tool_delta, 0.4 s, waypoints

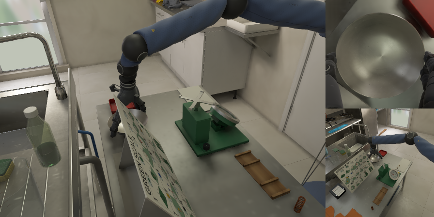R -170 606 822, -12 99 7, 51 0 86, 152, tips 0 -96 174, 15 96 175, -15 97 175. Base. Camera 650, -2 55 83, 100 3 0

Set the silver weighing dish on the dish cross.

R493520435499500510500t500510504i500493503m500490504 B500500500
